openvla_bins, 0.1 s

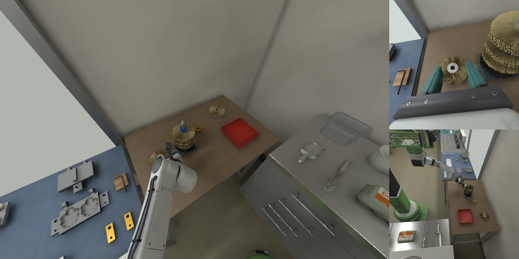R -145 125 612, -48 -14 87, 81 -45 37, 56. Base. Head -31 50. Camera 649, 0 -64 -77

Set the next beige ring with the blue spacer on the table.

137 118 118 128 128 128 151 128 128 128 128 128
